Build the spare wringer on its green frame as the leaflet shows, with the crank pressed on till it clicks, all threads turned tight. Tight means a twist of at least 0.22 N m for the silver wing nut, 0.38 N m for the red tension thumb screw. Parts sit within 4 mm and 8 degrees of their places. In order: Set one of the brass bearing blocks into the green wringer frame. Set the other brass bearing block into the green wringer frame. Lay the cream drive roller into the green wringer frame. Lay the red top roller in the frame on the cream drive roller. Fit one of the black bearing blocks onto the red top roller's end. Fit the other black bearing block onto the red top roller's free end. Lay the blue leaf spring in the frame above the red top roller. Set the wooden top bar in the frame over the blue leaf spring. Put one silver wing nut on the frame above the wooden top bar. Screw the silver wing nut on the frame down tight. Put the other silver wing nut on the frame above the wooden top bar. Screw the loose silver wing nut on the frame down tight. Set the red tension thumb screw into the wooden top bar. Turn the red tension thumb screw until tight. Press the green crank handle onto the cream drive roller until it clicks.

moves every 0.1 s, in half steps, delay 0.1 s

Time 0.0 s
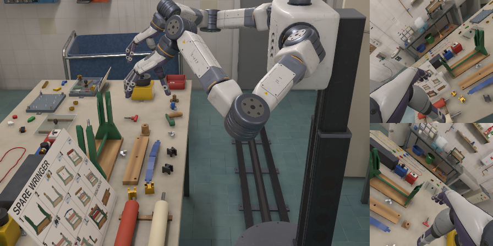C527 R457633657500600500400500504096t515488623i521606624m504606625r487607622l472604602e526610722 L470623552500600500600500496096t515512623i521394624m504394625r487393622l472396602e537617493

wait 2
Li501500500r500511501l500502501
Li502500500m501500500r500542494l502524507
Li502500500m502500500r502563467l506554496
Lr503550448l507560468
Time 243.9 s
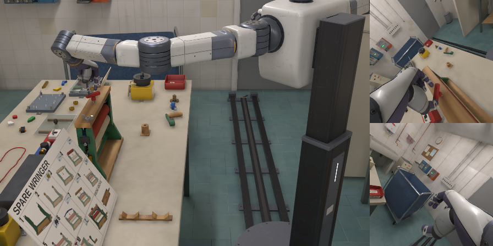C527 R590636793470587539447451569052t515513624i524580625m507580625r490540566l478539559e694594727 L414643607500600501472501404019t511478624i516430625m506457575r490460566l478461560e478593549

L502500501502400501500t507501501i499497500
L500502500502406501500t507502501i499497500
L499500502500412500500
L499500502500412500500
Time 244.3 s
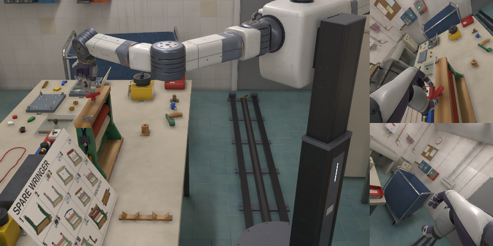C527 R590635793469587539447450569052t515513624i524580625m507580625r490540566l478539559e694594727 L414641606501600500546500411018t513477624i516430625m506457575r490460566l478461560e487593534

L501498503500412500500
L502500501500410500500
L500500500500408500500
L497500501499398502500
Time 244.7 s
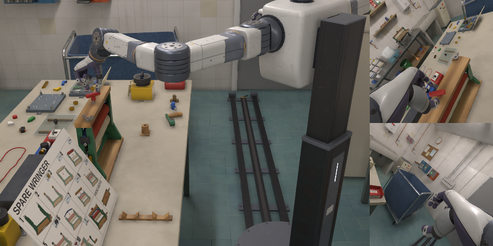C527 R590635793470587539447450569052t515513624i524580625m507580625r490540566l478539559e694594727 L414641606501600500589499455019t515477624i516429625m506457575r490460566l478461560e489593532

L497500501499388502500
Re501500498 L499502502500384500500e450494573
L500500500498384499500
L498496499498384499500
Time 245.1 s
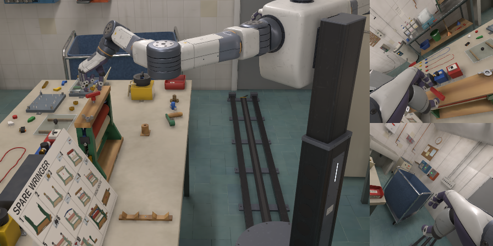C527 R590635793470587539447450569052t515513624i524580625m507580625r490540566l478539559e694594727 L414641606500600501596499528019t515477624i516429625m506457575r490460566l478461560e482593542

L500502500498386499500
L500502500498402499500
L500502500499422497500
L501510498499444497500e484500548
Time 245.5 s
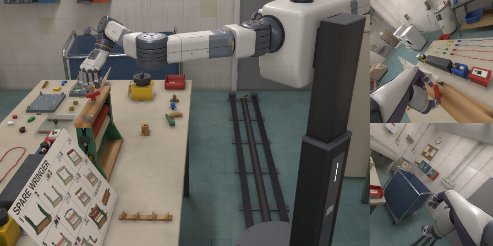C527 R590635793470587539447450569052t515513624i524580625m507580625r490540566l478539559e694594727 L414641607499600501548500588019t515477624i516429625m506457575r490460566l478461560e473593559

L503516499499462497500
L502522501498480499500
L500526500500498500500
L500520500500538500500
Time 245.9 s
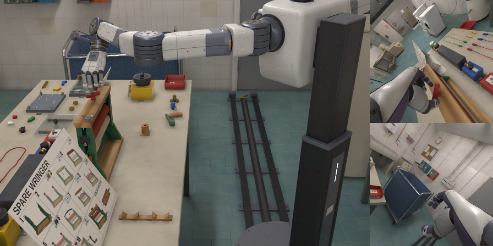C527 R590635793470587539447450569052t515513624i524580625m507580625r490540566l478539559e694594727 L414643606500600500521500598019t515477624i516429625m506457575r490460566l478461560e471594567

L499508497500580500500
L501500498500604500500
L498500499500612500500
L497502501500614500500t494499500
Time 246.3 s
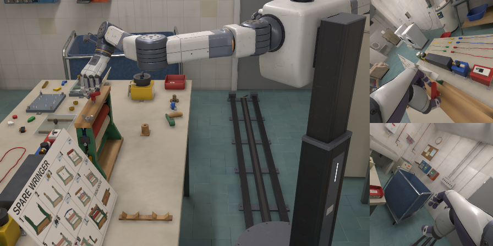C527 R590636793469587539447450569052t515513624i524580625m507580625r490540566l478539559e694594727 L414646606500600500561500579021t520478624i514428625m506457575r490460566l478461560e475594556

L497502501502612501500t492499500
L499500502503610499500
L499500502500610500500t491499499
L499502502500604500500t490499499i502502500
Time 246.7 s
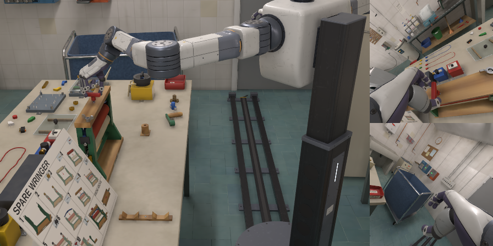C527 R590635793469587539447450569052t515513624i524580625m507580625r490540566l478539559e694594727 L414646606501600500599499513020t520478625i514427625m506457575r490460566l478461560e484593539

L499500502502598501500t490499499i502503500
L499500502502590501500t489500499
L499500502502586501500i502504500
L500500500500584500500t490499499
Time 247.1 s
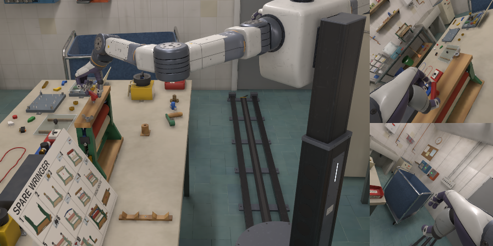C527 R590635793469587539447450569052t515513624i524580625m507580625r490540566l478539559e694594727 L414646606501600500589499454020t517478624i514427625m506457575r490460566l478461560e490593532

L500500500500586500500
L500500500500590500500
L500500500500594500500t490499499i502504500
Re500502500 L500500500500602500500e453502568
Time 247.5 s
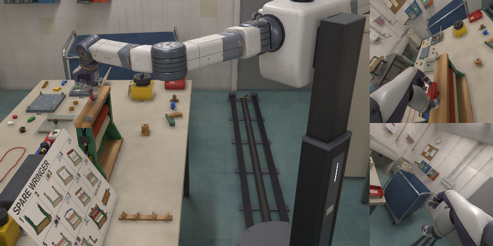C527 R590635793470587539447450569052t515513624i524580625m507580625r490540566l478539559e694594727 L414646606500600500540500409020t516478624i515428626m506457575r490460566l478461560e487593535

L500500500500602500500
L500500500500588500500
L502494501500562500500
L502476501498520499500i501505499
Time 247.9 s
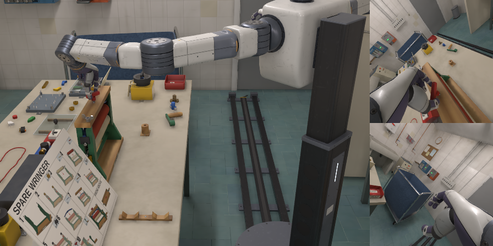C527 R590636793470587539447450569052t515513624i524580625m507580625r490540566l478539559e694594727 L414646606500600501476501403020t515478624i515428626m506457575r490460566l478461560e478594550

L502464501498488499500t491498499
L503468499500484500500
Lt498498500i500501500
L500500500t506500500i499497500
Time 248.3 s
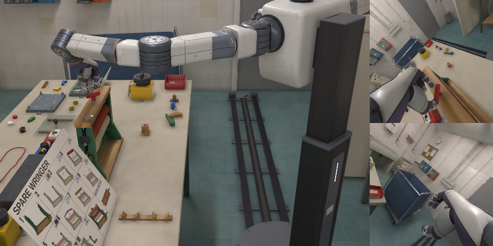C527 R590635793469587539447450569052t515513624i524580625m507580625r490540566l478539559e694594727 L414641606500600501473501404017t507477624i516432625m506457575r490460566l478461560e477593550

Lt508501501
hold
hold
L501500498497454501500
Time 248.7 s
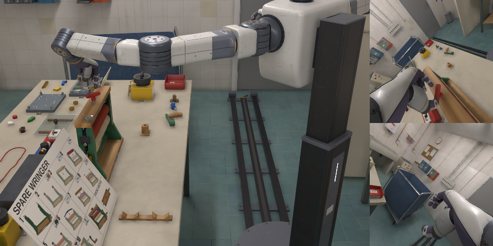C527 R590636794470587539447450569052t515513624i524580625m507580625r490540566l478539559e694594727 L414641607500600501473501404019t513478624i516430625m506457575r490460566l478461560e477593551

L500500500497410501500
L502498496500394500500
L503498499502402501500
L502500501502406501500
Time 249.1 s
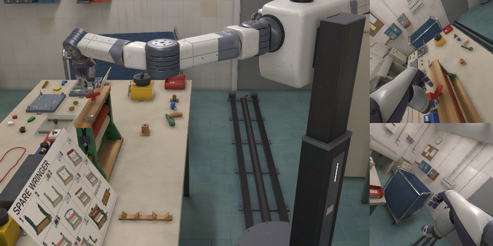C527 R590635793469587539447450569052t515513624i524580625m507580625r490540566l478539559e694594727 L414641606501600499521499402019t514478625i516429625m506457575r490460566l478461560e484593539

L500500504502410501500
L499498502502414501500
L499498502502412501500
L500500500500410500500
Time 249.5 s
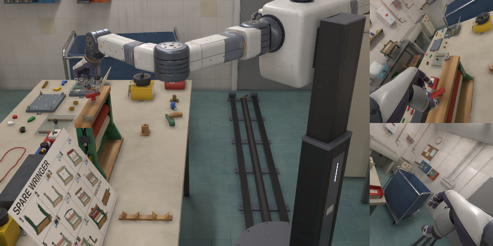C527 R590636793470587539447450569052t515513624i524580625m507580625r490540566l478539559e694594727 L414641606500600500575499434019t514478625i516429625m506457575r490460566l478461560e490593532

L500500500500404500500
L497500501500394500500
L497502501500388500500
Re502500501 L499502502498384499500e448498579
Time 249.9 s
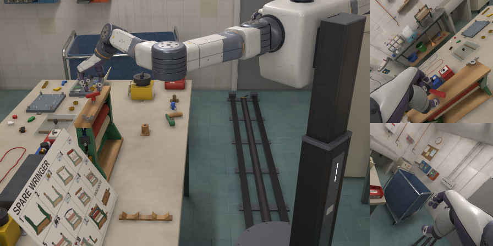C527 R590635793470587539447450569052t515513624i524580625m507580625r490540566l478539559e694594727 L414641606500600501599500487019t514478625i516429625m506457575r490460566l478461560e486593536

L499500502498384499500
L497496501498384499500
L500502500498392499500
L501502498496410498500
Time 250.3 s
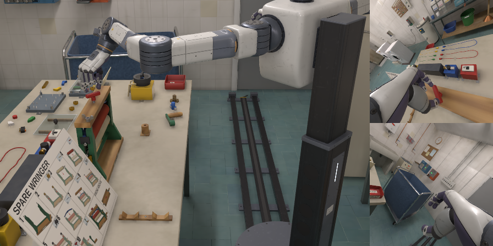C527 R590635793470587539447450569052t515513624i524580625m507580625r490540566l478539559e694594727 L414641606499600501571499571019t515478625i516429625m506457575r490460566l478461560e476593553

L501504498497432496500e480500560
L503512499499452497500
L502518501500470500500
L500526500500486500500
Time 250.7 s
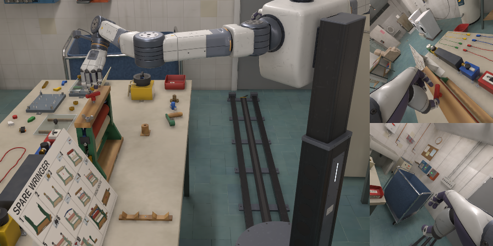C527 R590635793470587539447450569052t515513624i524580625m507580625r490540566l478539559e694594727 L414641606500600500529500596019t515478625i516429625m506457575r490460566l478461560e471594565

L498524499500512500500
L500514500500556500500
L500504500500592500500
L501500498500610500500
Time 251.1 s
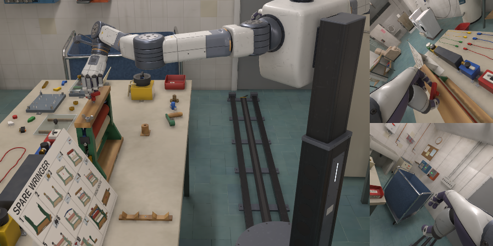C527 R590636794470587539447450569052t515513624i524580625m507580625r490540566l478539559e694594727 L414646606500600500535500594020t516478625i515428625m506457575r490460566l478461560e472595563

L498500499500612500500
L497500501500612500500t494499499
L499500502502612501500t492499499i501502501
L501500503503612499500t491498499
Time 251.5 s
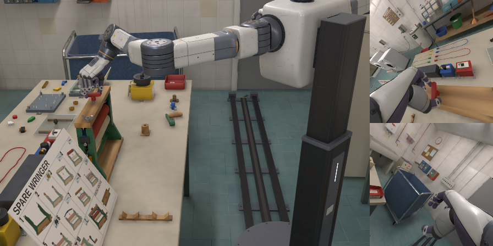C527 R590635793469587539447450569052t515513624i524580625m507580625r490540566l478539559e694594727 L414646606500600499591500543021t520479625i514428625m506457575r490460566l478461560e480594545

L501500503501610498500t491498499i502502500
L499500502500602500500t490498499i502503500
L499500502502592501500t490499499
L499500502502588501500t490499499i502504500
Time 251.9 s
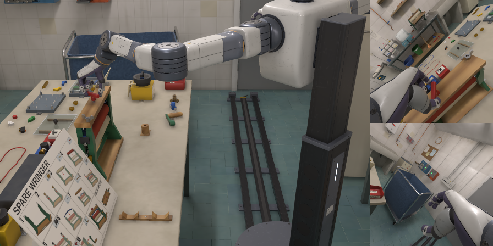C527 R590635793469587539447450569052t515513624i524580625m507580625r490540566l478539559e694594727 L414646606501600499595499470021t518478624i514427626m506457574r490460566l478461560e488593533

L499500502502586501500t490498499
L500500500500586500500i502504499
L500500500500586500500t490498499i502504499
L500500500500590500500i502504499
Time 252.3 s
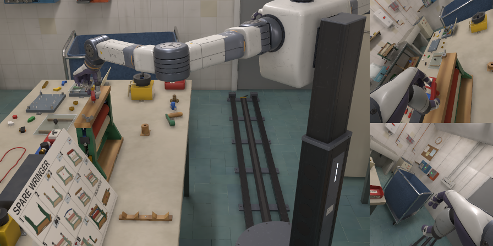C527 R590635793469587539447450569052t515513624i524580625m507580625r490540566l478539559e694594727 L414646606500600500562500421021t516478624i515428626m506457574r490460566l478461560e489593533

Re500502500 L500500500500596500500i502505499e459504557
L500500500498604499500
L500498500500600500500
L502500501500582500500t491498499
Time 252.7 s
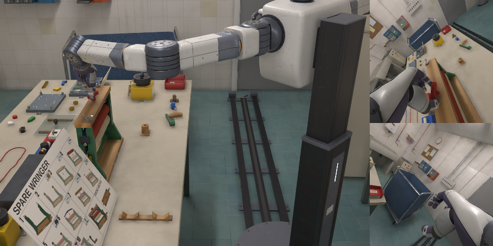C527 R590635793470587539447450569052t515513624i524580625m507580625r490540566l478539559e694594727 L414646606500600500510500400020t515478624i515428625m506457575r490460566l478461560e481594543

L502488501t491497499
L502468501498500499500i501505500
L501462498498454499500i501505500
L501476498499416502500
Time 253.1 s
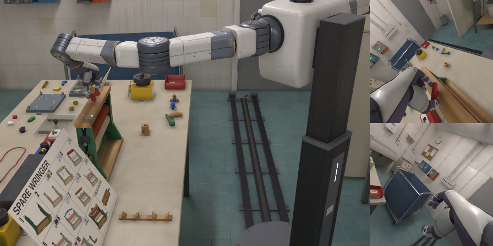C527 R590636794470587539447450569052t515513624i524580625m507580625r490540566l478539559e694594727 L414644606500600500469500405022t514480625i516429625m506457575r490460566l478461560e476594552

L503494499500398500500t503500500i499499500
L503500499500402500500t507502501i498497500
L500500500500406500500t507502501
L499502502500410500500i499498500
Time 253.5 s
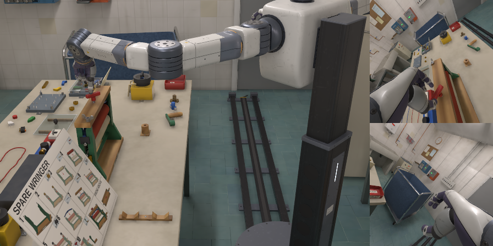C527 R590635793469587539447450569052t515513624i524580625m507580625r490540566l478539559e694594727 L414641606500600500523500403017t509476624i516432625m506457575r490460566l478461560e485593537

L501500503502414501500t502500500
L502500501502414501500t501500500i500499500
L500498500500412500500
L499500502500410500500
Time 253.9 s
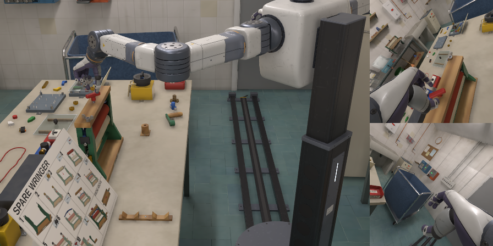C527 R590635793470587539447450569052t515513624i524580625m507580625r490540566l478539559e694594727 L414641606500600500576500435019t514478625i515429625m506457575r490460566l478461560e490593531

L499500502500402500500
L497502501500392500500
Re499500502 L497502501498386499500e451498572
L500500500498384499500
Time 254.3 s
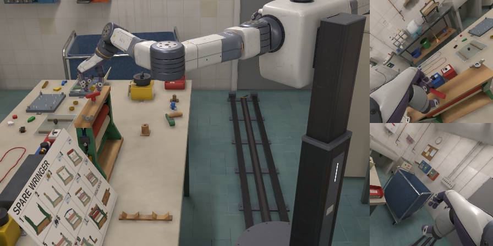C527 R590635793470587539447450569052t515513624i524580625m507580625r490540566l478539559e694594727 L414641606500600501600500507019t515478625i515429625m506457575r490460566l478461560e485593537

L498496499498384499500
L500502500498386499500
L502502501498400499500e464500587
L502502501499420497500
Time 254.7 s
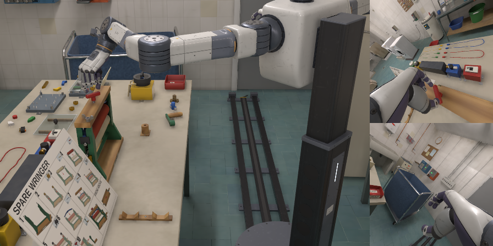C527 R590636793470587539447450569052t515513624i524580625m507580625r490540566l478539559e694594727 L414641606500600501571500570019t515478625i515429625m506457575r490460566l478461560e475593555

L500506500499442497500
L501516498499460497500
L503524499498478499500
L500526500498494499500
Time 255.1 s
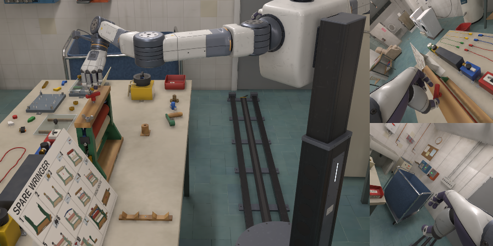C527 R590636793470587539447450569052t515513624i524580625m507580625r490540566l478539559e694594727 L414643606500600501524500597019t515478625i515429625m506457575r490460566l478461560e471594566

L500520500500534500500
L500508500500578500500
L501500498500602500500
L498500499500608500500
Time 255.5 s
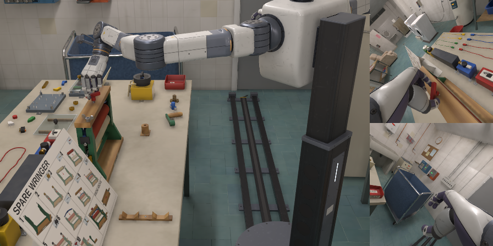C527 R590636794469587539447450569052t515513624i524580625m507580625r490540566l478539559e694594727 L414646606500600500544500590021t518478625i514428625m506457575r490460566l478461560e473595561

L497502501502610501500t494499499
L499502502502612501500t493499499i502502500
L499500502500612500500t492499499
L499500502500612500500t491499499
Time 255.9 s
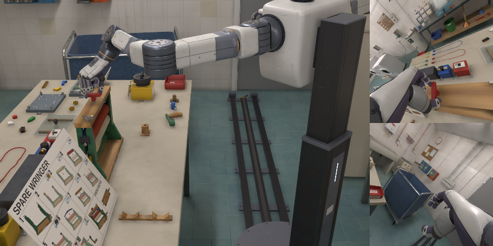C527 R590635793469587539447450569052t515513624i524580625m507580625r490540566l478539559e694594727 L414646606500600500594500534021t520478624i514428625m506457575r490460566l478461560e481594543

L499500502503606499500t490499500i502503500
L501500503503598499500t490498500
L499500502502590501500t490498500
L499500502501588503500t490499499i502504500
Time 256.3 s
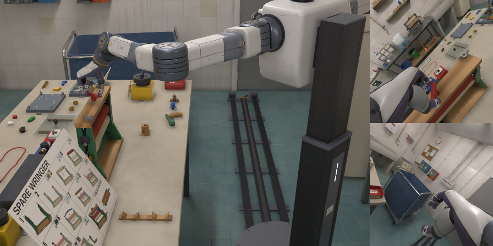C527 R590635793469587539447450569052t515513624i524580625m507580625r490540566l478539559e694594727 L414646606501600500595499470021t518478624i514427626m506457575r490460566l478461560e489593533

L500500500500584500500
L500500500500586500500
L500500500500588500500t491498499i502504500
L500500500500592500500i502505499
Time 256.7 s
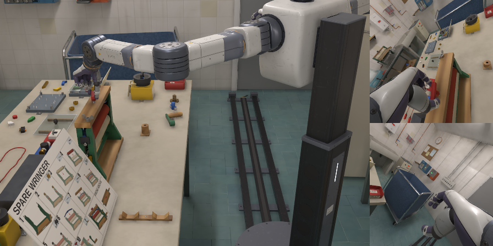C527 R590635793470587539447450569052t515513624i524580625m507580625r490540566l478539559e694594727 L414646606501600500561500421021t516478625i515427626m506457575r490460566l478461560e488593533

Re500502500 L500500500500600500500e454504566
L502500501500604500500t490498498
L502498501500592500500
L502496501500566500500
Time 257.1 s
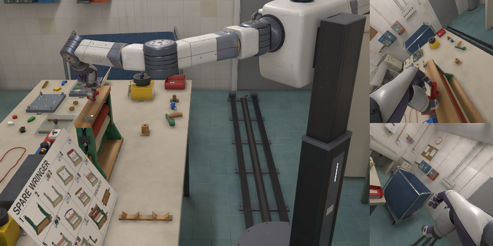C527 R590635793470587539447450569052t515513624i524580625m507580625r490540566l478539559e694594727 L414646606500600500500500400020t515478625i515428626m506457575r490460566l478461560e480594545

L502478501500522500500i501505499
L502462501500488500500
L501466498499484502500
L503486499497494501500t498497500i500501500
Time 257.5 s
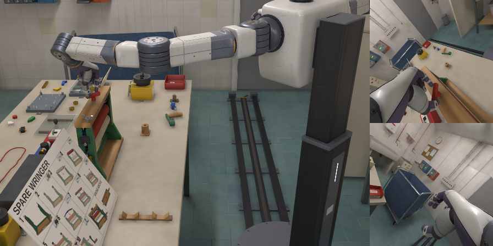C527 R590636794470587539447451569052t515513624i524580625m507580625r490540566l478539559e694594727 L414645606501600501468501405021t514480624i516429625m506457575r490460566l478461560e477594551

Lt506500501i499497501
Lt508501502
Lt506502501
Li499499500
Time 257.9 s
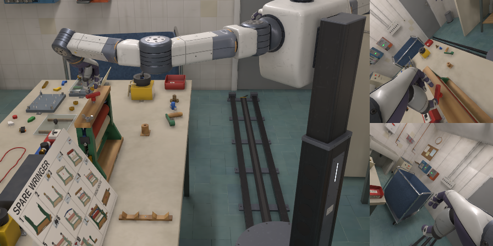C527 R590636794470587539447450569052t515513624i524580625m507580625r490540566l478539559e694594727 L414641607500600500473500404018t512477624i516430625m506457575r490460566l478461560e477593550

L501500498500490500500
L500500500500450500500
L498500499500410500500
L501498498500398500500
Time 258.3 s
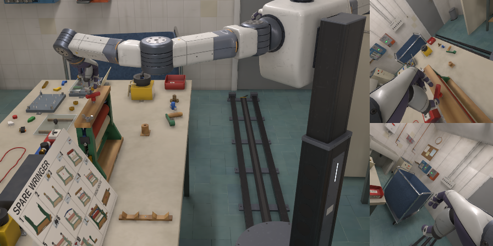C527 R590635793470587539447450569052t515513624i524580625m507580625r490540566l478539559e694594727 L414641606500600500479500402020t515478625i515429625m506457575r490460566l478461560e479593547

L503498499502404501500
L502500501502408501500
L501500503502412501500
L498500504500414500500
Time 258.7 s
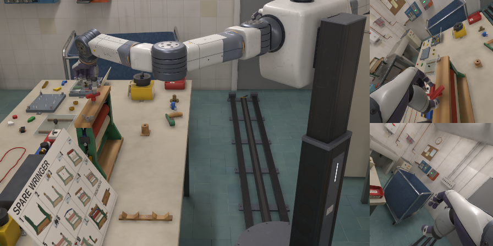C527 R590635793469587539447450569052t515513624i524580625m507580625r490540566l478539559e694594727 L414641606500600500547499411020t515478625i515429625m506457575r490460566l478461560e488593533

L499500502500414500500
L500500500500412500500
L500500500500406500500
L497500501500396500500
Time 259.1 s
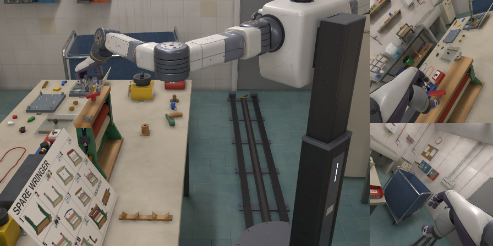C527 R590635793470587539447450569052t515513624i524580625m507580625r490540566l478539559e694594727 L414642606501600500589499454020t515478625i515429625m506457575r490460566l478461560e489593532

Re501500498 L497500501500388500500e454500562
L497500501500384500500
L497498501497382501500
L500502500498382499500
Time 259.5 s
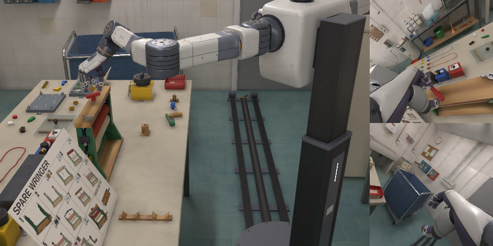C527 R590635793470587539447450569052t515513624i524580625m507580625r490540566l478539559e694594727 L414641606500600501593500536020t515478625i515429625m506457575r490460566l478461560e481593543

L500500500498390499500e458498593
L503500499499410497500
L502504501499432497500
L501512498499452497500
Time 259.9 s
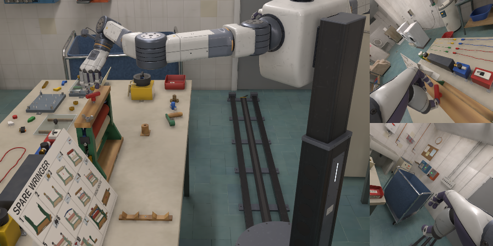C527 R590635794470587539447450569052t515513624i524580625m507580625r490540566l478539559e694594727 L414641606499600501543500590020t515478625i515429625m506457575r490460566l478461560e473593561

L501520498498470499500
L500526500498486499500
L500524500500512500500
L500514500500556500500
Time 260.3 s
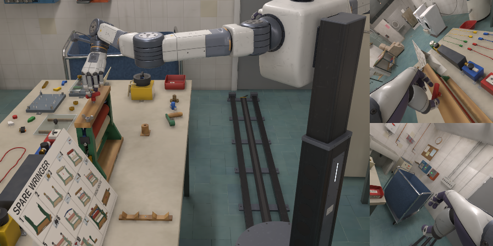C527 R590636793470587539447450569052t515513624i524580625m507580625r490540566l478539559e694594727 L414645606500600500520500598020t515478625i515429625m506457575r490460566l478461560e471595567

L501504498500592500500
L501500498500610500500
L498500499500612500500t496499500
L497500501500612500500t494498500i502502500
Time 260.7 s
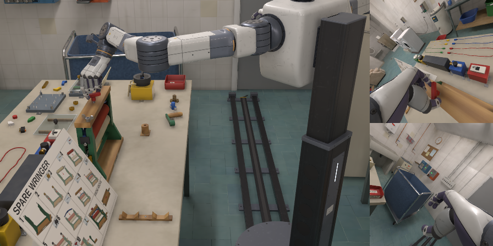C527 R590635793469587539447450569052t515513624i524580625m507580625r490540566l478539559e694594727 L414646606500600500560500580021t520479625i514427626m506457575r490460566l478461560e475595554

L499500502503610499500t492498499
L499500502503612499500
L499500502502608501500t491498499
L499500502501600503500t490498499i502503499
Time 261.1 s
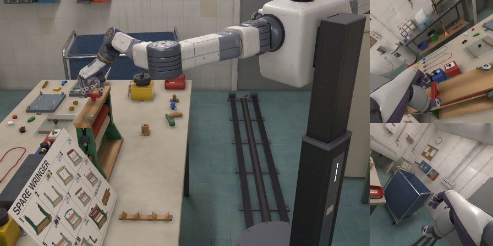C527 R590635793469587539447450569052t515513624i524580625m507580625r490540566l478539559e694594727 L414647606501600500599499514021t520478625i514427626m506457575r490460566l478461560e485593537

L499500502502594501500t490498499
L501500503500588500500t489498499i502504500
L499498502500586500500i502504500
L499500502502586501500i502505500
